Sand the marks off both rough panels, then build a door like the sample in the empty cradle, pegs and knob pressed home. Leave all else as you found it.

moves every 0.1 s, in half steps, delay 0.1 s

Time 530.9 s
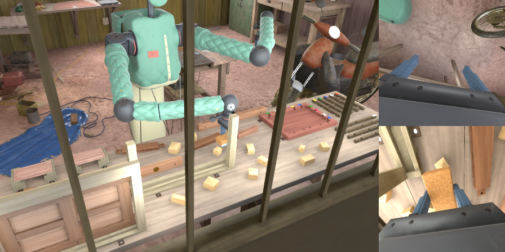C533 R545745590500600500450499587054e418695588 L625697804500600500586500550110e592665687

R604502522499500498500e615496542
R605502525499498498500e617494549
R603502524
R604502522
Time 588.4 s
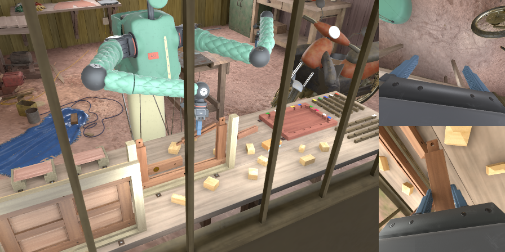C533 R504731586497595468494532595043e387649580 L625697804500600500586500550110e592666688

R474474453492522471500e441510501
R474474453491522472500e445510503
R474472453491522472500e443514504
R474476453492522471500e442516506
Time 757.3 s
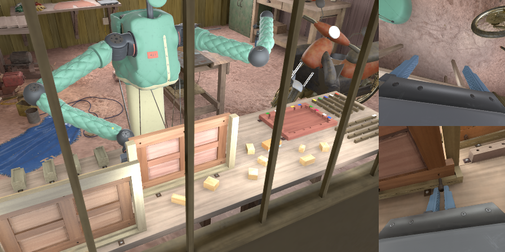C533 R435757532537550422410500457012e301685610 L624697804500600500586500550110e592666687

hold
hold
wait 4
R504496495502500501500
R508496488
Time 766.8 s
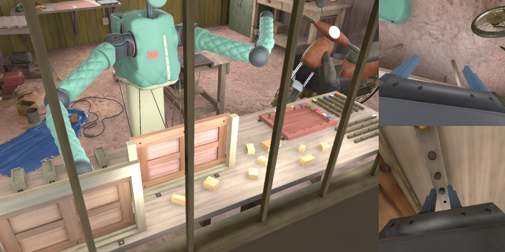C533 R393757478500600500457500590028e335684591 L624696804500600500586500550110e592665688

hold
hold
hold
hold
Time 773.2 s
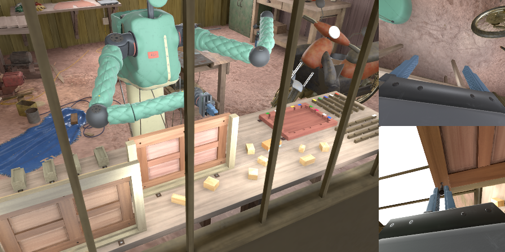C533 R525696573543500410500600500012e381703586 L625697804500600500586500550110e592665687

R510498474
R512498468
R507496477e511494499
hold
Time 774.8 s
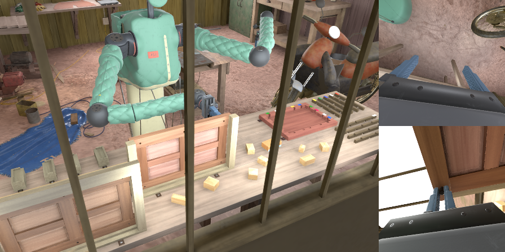C533 R528696567543500410500600500012e382702585 L625697804500600500586500550110e592665687

R489498516
R494498505500500500500
R503498490
R508498479
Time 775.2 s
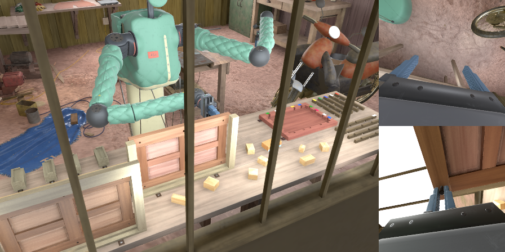C533 R527696569543500410500600500012e382702586 L625697804500600500586500550110e592665687

R506498485
R500498494
hold
hold
R490496514
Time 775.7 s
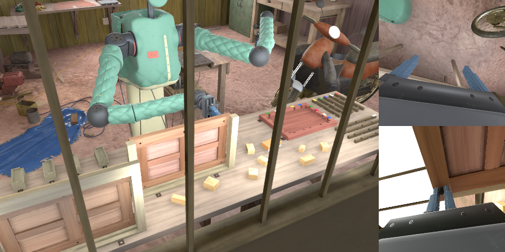C533 R528696566543500410500600500012e382702586 L625697804500600500586500550110e592665687

R484496525e500500500
R487496521
R496496507
R503498488
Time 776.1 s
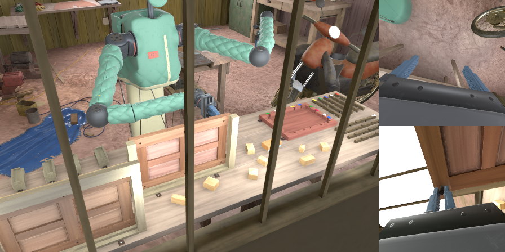C533 R527696570543500410500600500012e382702586 L625697804500600500586500550110e592665687

R509498476
R506498481
hold
hold
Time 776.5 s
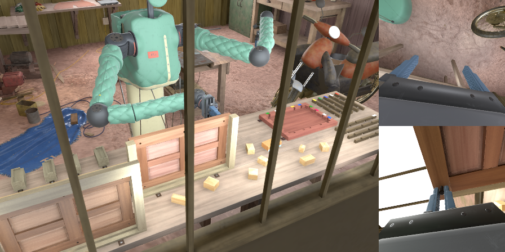C533 R528696567543500410500600500012e382702586 L625697804500600500586500550110e592665687

hold
R502496486
R506496481500500500514
hold
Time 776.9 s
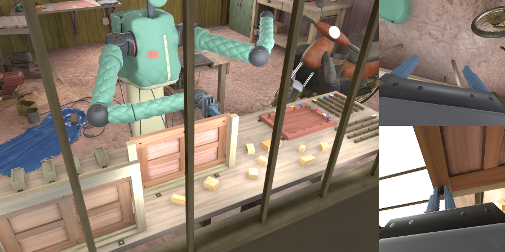C533 R528696567543500410500600500012e382702586 L625697804500600500586500550110e591665687

R503498484
hold
R494496505
R483496530
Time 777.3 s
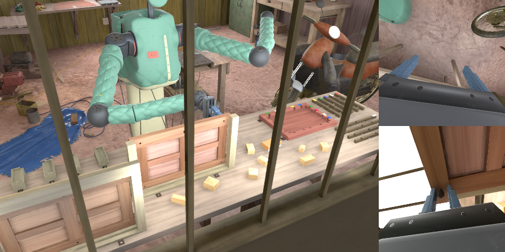C533 R529697564543501410499600500026e383702586 L625697803500600500586500550110e591665687

R475498549e499506502
R480500538
hold
hold
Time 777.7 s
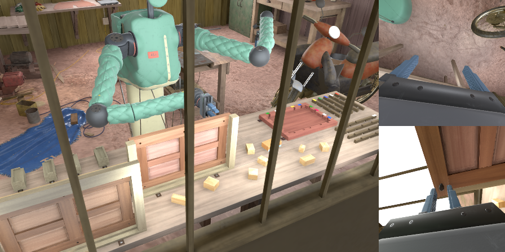C533 R526697572543500410500600500026e381702586 L625697804500600500586500551110e592665688

R498498499500500500474
hold
hold
hold
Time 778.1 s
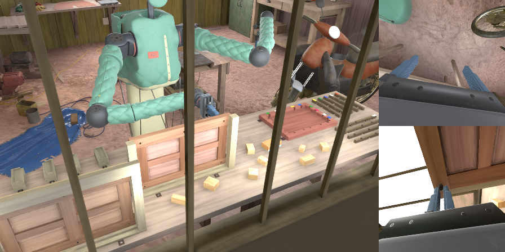C533 R526697571543500410499600500000e381702586 L625697804500600500586500550110e592665687

hold
R499498498
R502498494
R503498490
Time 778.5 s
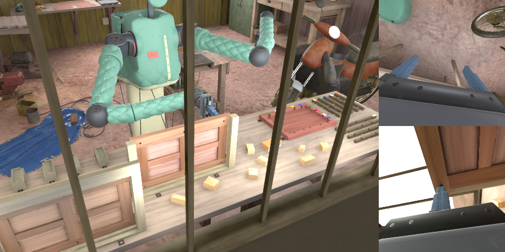C533 R526697571543500410499600500000e381702586 L625697804500600500586500550110e592665687

R504496487
R505496485
R504496487
R506496481
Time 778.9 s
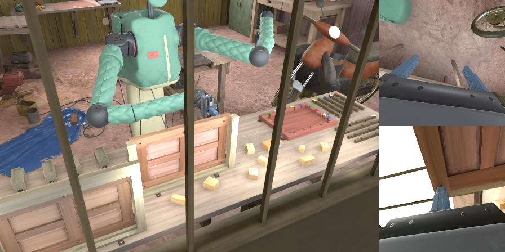C533 R527697569543500410499600500000e382702586 L625697804500600500586500550110e592665687

R510498474
R510498472
R510498472
R513498470
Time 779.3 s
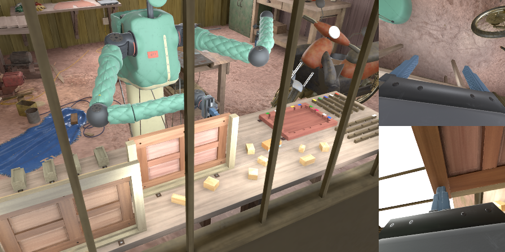C533 R528697567543500410500600500000e382703586 L624697804500600500586500550110e591666687

R513496470
R513496469
R514496467
hold
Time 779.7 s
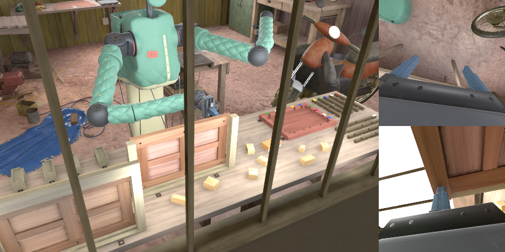C533 R528697566543500410499600500000e383703586 L624697804500600500586500550110e591666687

hold
hold
R512496472
R510496480e507494498
R502496494e502496499
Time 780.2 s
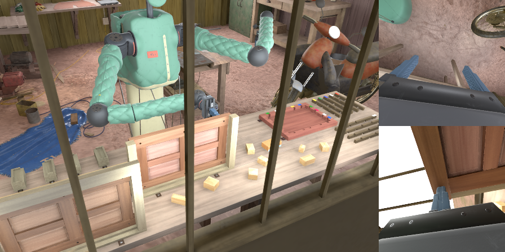C533 R528697566543500410500600500000e383703586 L625697804500600500586500550110e591666687

R491498510500500500528e496498499
R465502525e475502501
R436504533e449506504
R410508523e423504507
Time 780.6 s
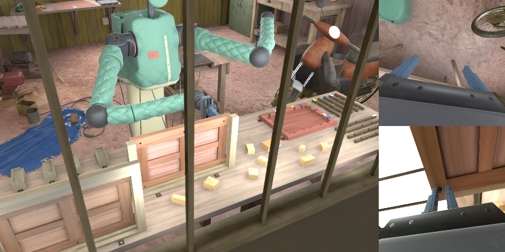C533 R524698569543501410499600500028e381703586 L626697803499600500586500550110e592666687

R398516501e403504511
R395522482502500501500e395498515
R400528471504500501500e397490518
R402530465511500505500e398482520
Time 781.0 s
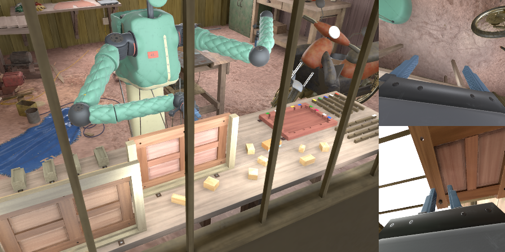C533 R503702568543501410499600501028e360702588 L624697804500600500586500551110e592665687

R405530462520500510500e400472521
R402532459528500512500e401464523
R404532459531500513500e407458525
R405534455531500515500e415456527
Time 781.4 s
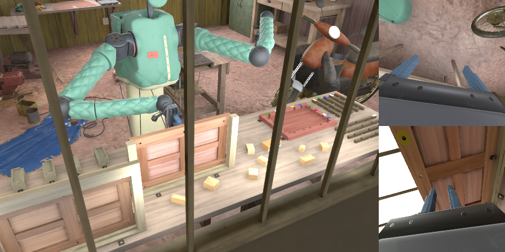C533 R482710560542519411492598517028e336696593 L625697804500600500586500550110e592666688

R406532451531500515500e419452528
R407532448531500515500
R409532448531500513500
R408532446531500513500
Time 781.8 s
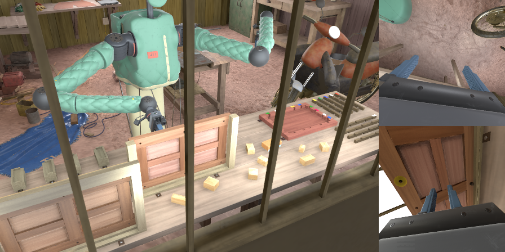C533 R462718549539543419481590539028e317686600 L624697804500600500586500550110e592666687

R410532444529500515500
R414530445527500514500
R413530443529500515500
R415530442530500513500e480476513
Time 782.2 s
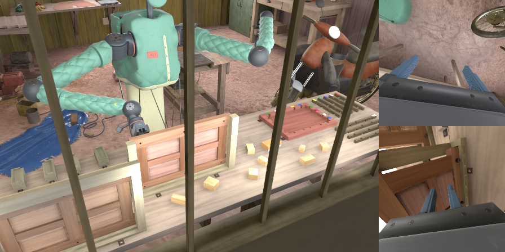C533 R442725536533564430472577557028e304678607 L624697804500600500586500550110e592666687

R416530440528500512500e488476507
R416528438527500514500
R419528435527500514500
R422526433528502512500
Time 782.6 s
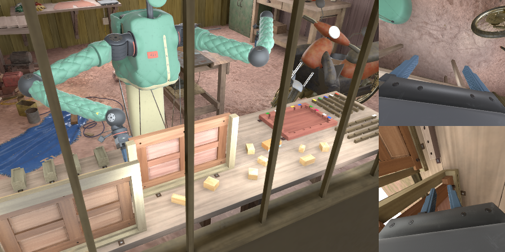C533 R424733522526580446465560572028e298673610 L624697804500600500586500550110e592666687

R424526434528502512500
R425524430527500514500
R429524429525500514500
R434524428525500514500
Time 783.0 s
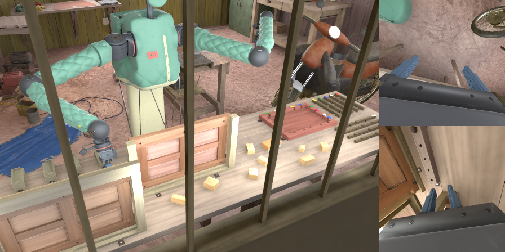C533 R407739506518591464461540583028e301673609 L624696804500600500586500550110e592666687

R434522426525500514500e563510456
R437522425525500514500e572508452
R442520422525500514500e589510445
R446518422525502514500
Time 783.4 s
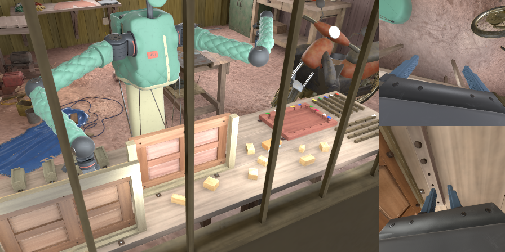C533 R393745489509598483457519588028e311674602 L624697804500600500586500550110e592665687

R452514428523502513500
R466510446517500511500
R480504467510500507500
R489498486
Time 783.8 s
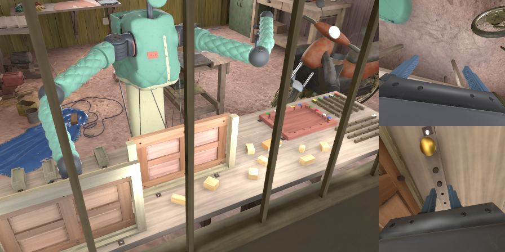C533 R384749475502600499457501590028e329676592 L624697803500600500586500550110e592666688

hold
hold
R501498502499500502500
hold
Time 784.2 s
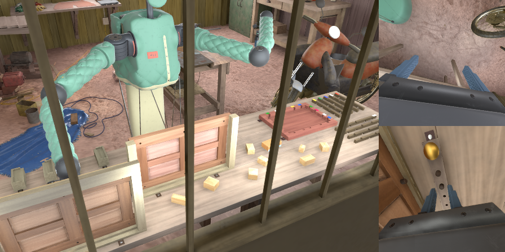C533 R383749474501600500457500590028e333677590 L624696804500600500586500551110e592665688

hold
R501502502
R501512502
R501522502
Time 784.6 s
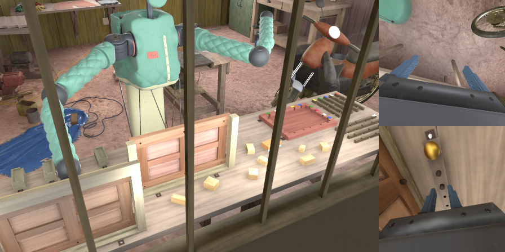C533 R384750474500600500457500590028e333677590 L624697804500600500586500550110e592666688

R501528502
R503522503
R503510503
R501502504
